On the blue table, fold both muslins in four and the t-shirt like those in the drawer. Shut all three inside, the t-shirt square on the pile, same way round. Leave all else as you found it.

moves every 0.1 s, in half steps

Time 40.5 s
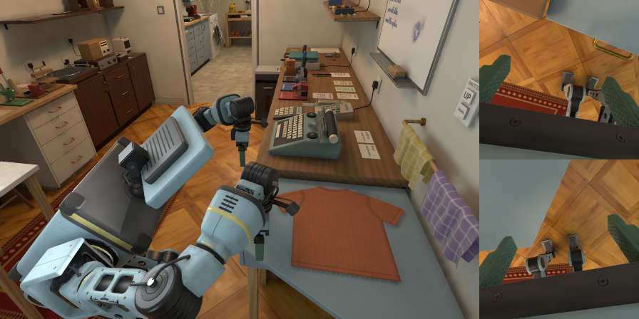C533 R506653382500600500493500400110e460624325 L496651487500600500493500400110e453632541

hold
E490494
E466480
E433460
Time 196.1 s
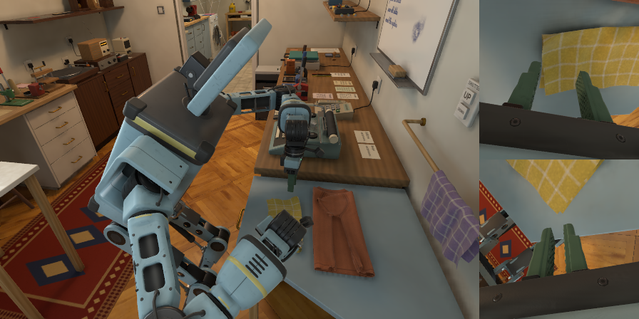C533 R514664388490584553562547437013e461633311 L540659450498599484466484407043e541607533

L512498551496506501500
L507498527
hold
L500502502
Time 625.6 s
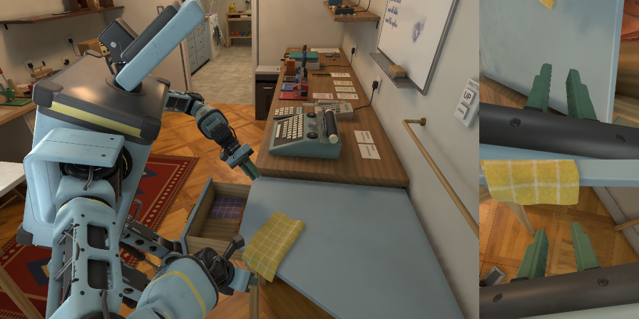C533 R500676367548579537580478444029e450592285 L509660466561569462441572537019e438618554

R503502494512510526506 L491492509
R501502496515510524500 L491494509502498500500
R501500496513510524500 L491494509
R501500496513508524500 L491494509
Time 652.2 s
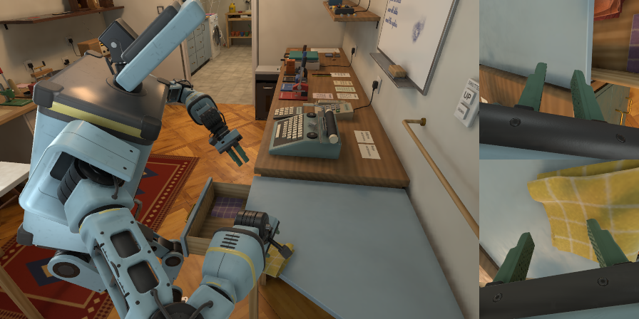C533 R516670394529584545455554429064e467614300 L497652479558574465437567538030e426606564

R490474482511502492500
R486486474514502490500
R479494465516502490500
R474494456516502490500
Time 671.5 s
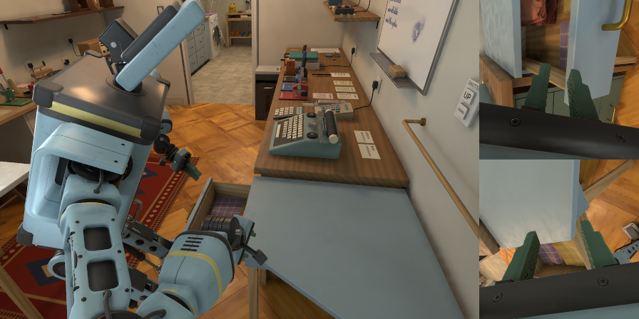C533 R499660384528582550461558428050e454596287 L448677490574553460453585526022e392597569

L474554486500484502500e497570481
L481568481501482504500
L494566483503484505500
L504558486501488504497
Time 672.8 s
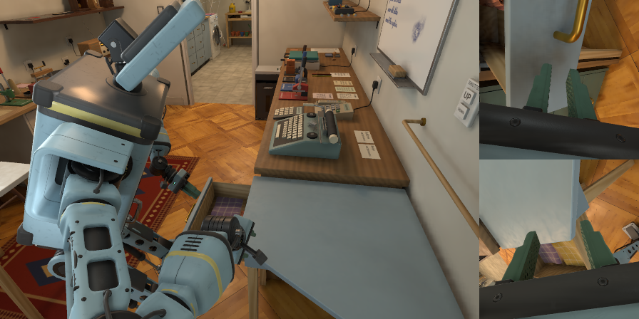C533 R499660384528582550461558428050e454596287 L447698485577557473446582519019e391621561

L517500496
L521500495
L523500495
L527500496
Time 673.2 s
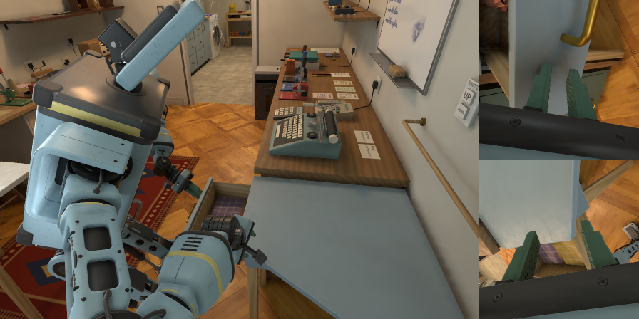C533 R499660384528582550461558428050e454596287 L451698484577557473446582519019e392622560

L529500494
L531500495
L529500496
L529500496
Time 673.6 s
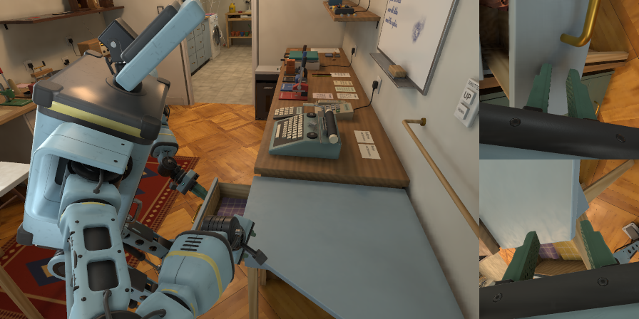C533 R499660384528582550461558428050e454596287 L457698483577557473446582519019e395624559

L529500496
L529500496
L529500496
L529500496
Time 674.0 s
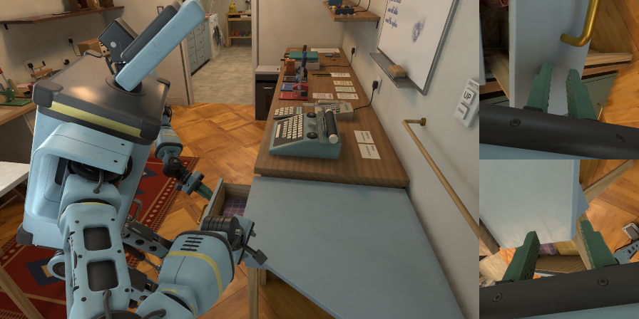C533 R499660384528582550461558428050e454596287 L463698482577557473446582519019e397626558

L531500497
L529500496
L529500496
L529500496e521508495
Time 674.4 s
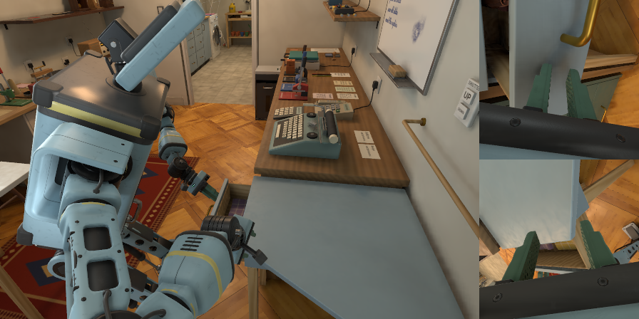C533 R499660384528582550461558428050e454596287 L469698481577557473446582519019e400628557

L529500496
L531500497
L531500497
L529500496
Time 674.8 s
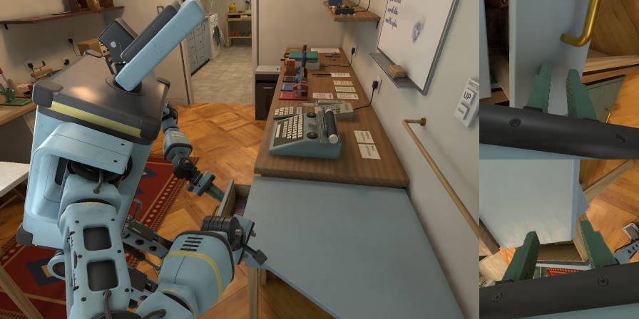C533 R499660384528582550461558428050e454596287 L475698479577557473446582519019e404630556

L529500496
L529500496
L529500496
L529500496
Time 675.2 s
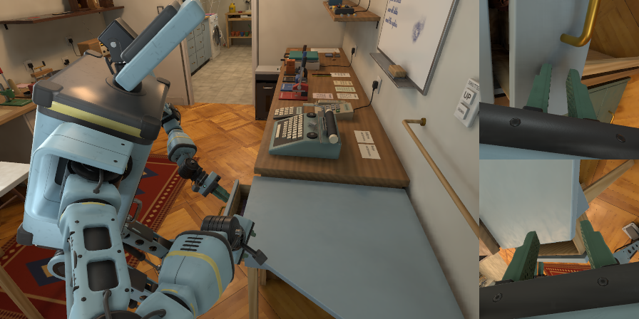C533 R499660384528582550461558428050e454596287 L481697478577557473446582519019e407632555

L529500496
L529500496
L529502496
L529502496
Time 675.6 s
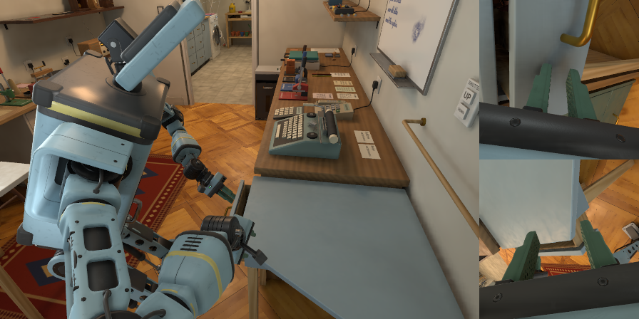C533 R499660384528582550461558428050e454596287 L487697477577557473446582519019e411633553

L529502496
L529500496
L529502498
L529502498
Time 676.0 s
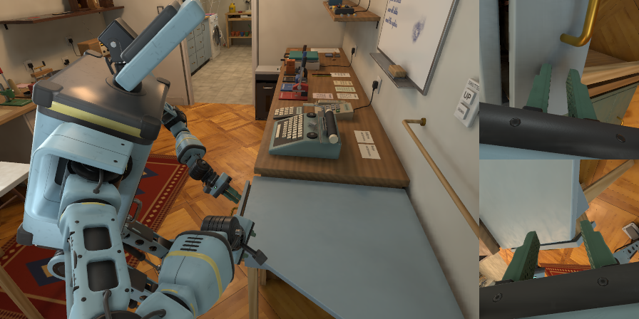C533 R499660384528582550461558428050e454596287 L493698476577557473446582519019e414635552

L527502498
L525500498
L520500499
L516502498
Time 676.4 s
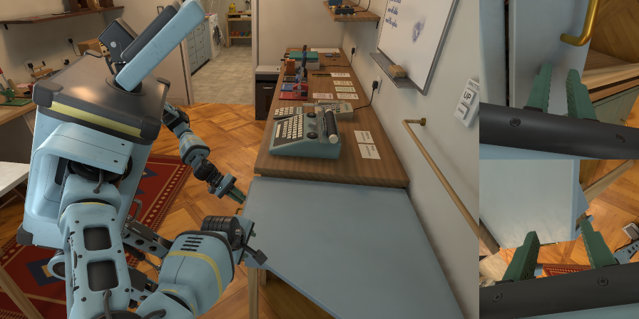C533 R499660384528582550461558428050e454596287 L497697475577557473446582519019e418635550

hold
hold
hold
L506502501
L510502500e512498500
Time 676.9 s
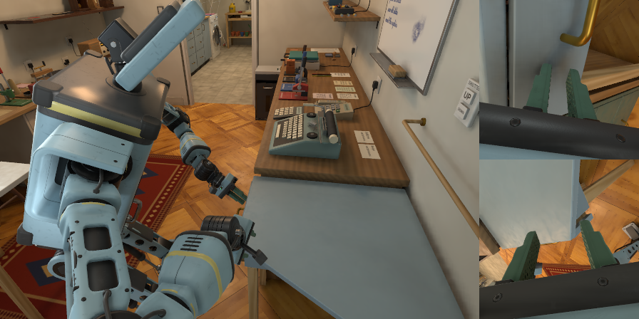C533 R499660384528582550461558428050e454596287 L498697475577557473446582519019e418636550

L512502500
L512502500
hold
hold
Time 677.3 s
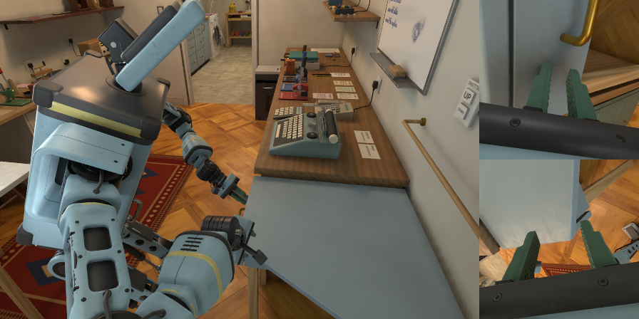C533 R499660384528582550461558428050e454596287 L500697474577557473446582519019e420636550

hold
L504502501
L506502501
L506502501
hold
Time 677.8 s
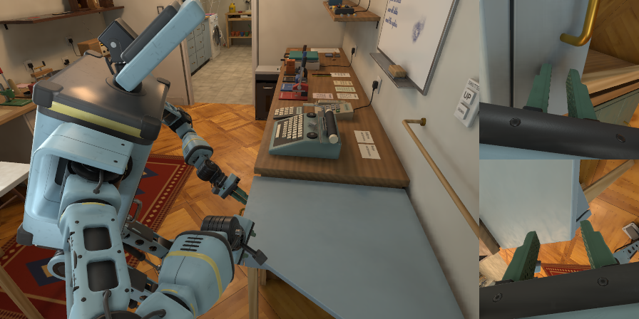C533 R499660384528582550461558428050e454596287 L501698474577557473446582519019e421636549

hold
hold
L504502501
L508502501
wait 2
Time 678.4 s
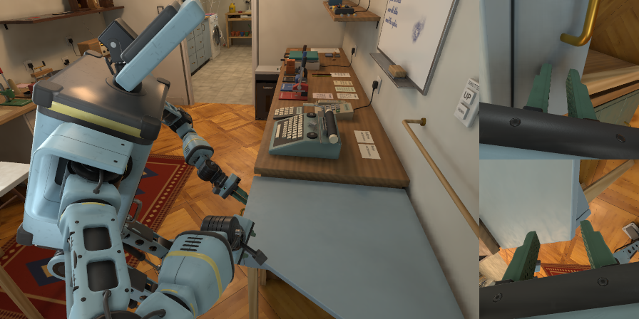C533 R499660384528582550461558428050e454596287 L501697474577557473446582518019e421636549

L506502501
L508502501
hold
L508502501
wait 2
L497500504
L485500506500500498509
L467498505
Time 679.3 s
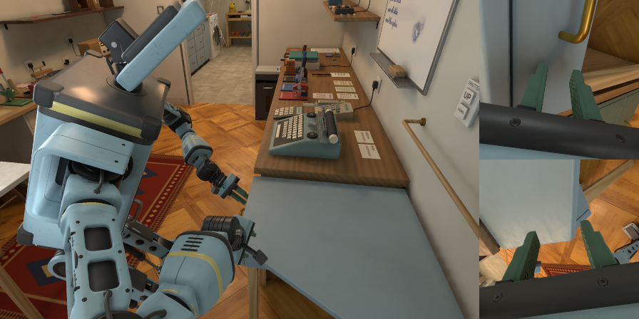C533 R499660384528582550461558428050e454596287 L499697475578557473447582519028e420636550

L456494508500500500507
L452492511
L448492512500500500508
L447488514
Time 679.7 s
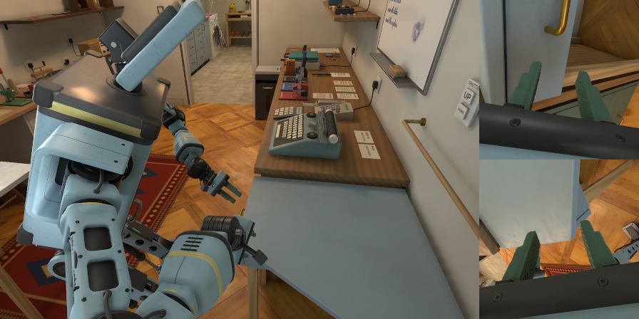C533 R499660384528582550461558428050e454596287 L488695478578557473446582519042e413633553

L449486515500500500509
L451484515
L451480515500500500508e477470521
L451478515
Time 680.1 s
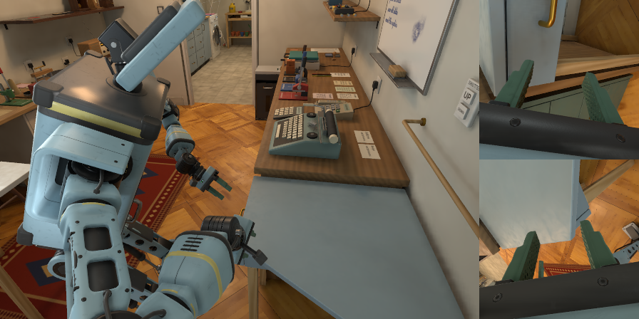C533 R499660384528582550461558428050e454596287 L477691481578557473446582519059e406627558

L453476515500500500507
L456476514
L461474514500500500504
L470478512
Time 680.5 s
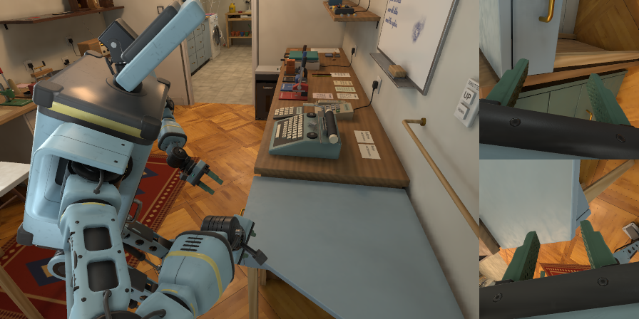C533 R499660384528582550461558428050e454596287 L468686484578557473446582519070e400620562

L478486509
L489492504
hold
L500500500
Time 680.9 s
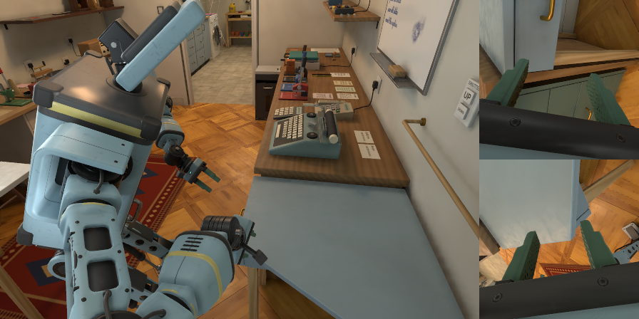C533 R499660384528582550461558428050e454596287 L466684485578557473446582519070e398617563

hold
hold
hold
hold
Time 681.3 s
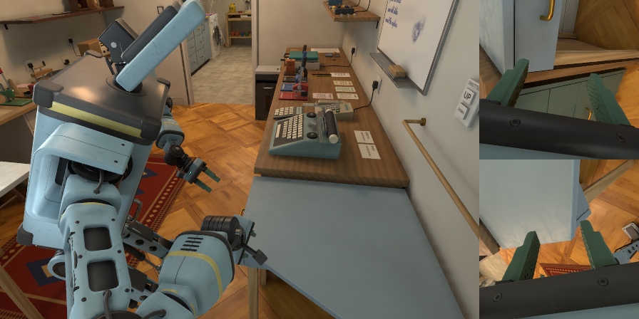C533 R499660384528582550461558428050e454596287 L466684485578557473446582519070e398617563

hold
hold
hold
hold
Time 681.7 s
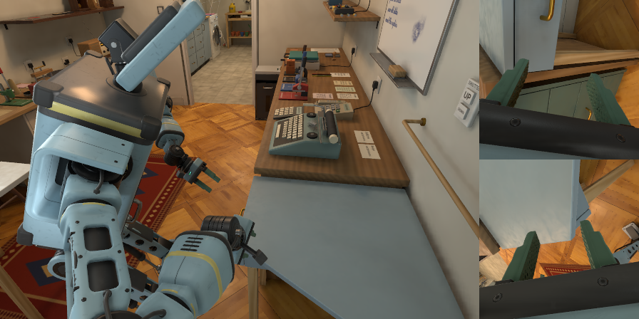C533 R499660384528582550461558428050e454596287 L466684485578557473446582519070e398617563

done
